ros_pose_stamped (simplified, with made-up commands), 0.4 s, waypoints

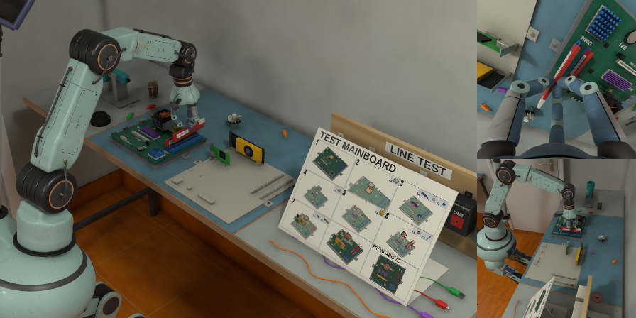R 508 66 89, 3 -3 -100, 0 100 -3, 3, tips 0 -12 146, 7 5 146, -5 5 146. Base. Camera -658 -1385 1148, 58 61 -54, 72 -69 0
pose: {position: {x: 0.5080, y: 0.0661, z: 0.0894}, orientation: {x: 0.002, y: 1.000, z: -0.014, w: 0.015}}
gripper: {position: 0.0028}
thumb: {thumb_x: 0.0000, thumb_y: -0.0123, thumb_z: 0.1465}
index: {index_x: 0.0070, index_y: 0.0051, index_z: 0.1456}
middle: {middle_x: -0.0053, middle_y: 0.0050, middle_z: 0.1458}
base: {forward: 0.0000, left: 0.0000, turn_left: 0.000}

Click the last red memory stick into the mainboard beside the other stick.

pose: {position: {x: 0.5059, y: 0.0779, z: 0.0613}, orientation: {x: 0.002, y: 1.000, z: -0.015, w: 0.003}}
gripper: {position: 0.0000}
thumb: {thumb_x: 0.0000, thumb_y: -0.0028, thumb_z: 0.1420}
index: {index_x: -0.0008, index_y: -0.0009, index_z: 0.1411}
middle: {middle_x: 0.0033, middle_y: -0.0023, middle_z: 0.1394}
base: {forward: -0.0006, left: -0.0001, turn_left: 0.000}
